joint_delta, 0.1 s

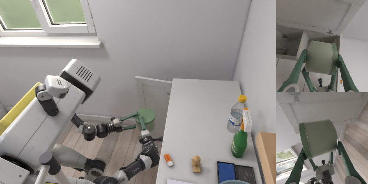R joints 91 -19 -72 44 -50 23 110, 445 364 620, -40 88 -27, 10 -25 -96, 109. L joints -4 13 -22 123 56 13 -83, 398 414 619, 87 50 -1, 0 1 100, 107. Torso joints 180. Camera 729 -461 1644, -24 73 -64, 97 23 -11

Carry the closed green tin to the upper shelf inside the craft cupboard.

R495506534534479453493478 L496493507515489507487480 T475
